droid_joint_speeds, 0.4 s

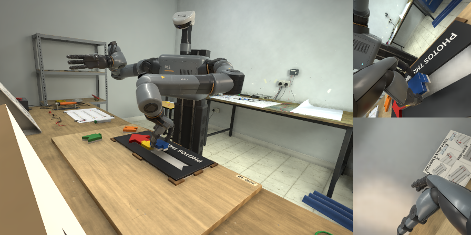R joints -17 76 36 144 -151 59 -24, 514 -284 1214, 89 46 -2, 46 -88 -14, 96, tips 17 -13 122, 29 106 124, 6 107 125, -18 107 121. L joints 71 43 -66 74 119 -111 -147, 527 130 923, -11 -33 -94, 98 -20 -5, 29, tips 18 -13 124, 26 -73 125, 6 -45 63, -14 -43 56. Torso joints 650. Base. Camera 1140 483 1209, -88 -41 -26, -44 90 6

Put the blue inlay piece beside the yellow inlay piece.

[0.00, 0.00, 0.00, 0.00, 0.00, 0.00, 0.00, 0.00, 0.000, 0.000, 0.000, 0.000, 0.000, 0.000, 0.000, 0.000, 0.000, 0.000, 0.000, 0.000, 0.00, -0.01, 0.00, -0.01, -0.01, 0.00, 0.00, 0.86, -0.003, -0.001, -0.002, 0.000, 0.000, 0.000, 0.000, 0.000, 0.000, 0.000, 0.000, 0.000, 0.000, 0.000, 0.000, 0.000]
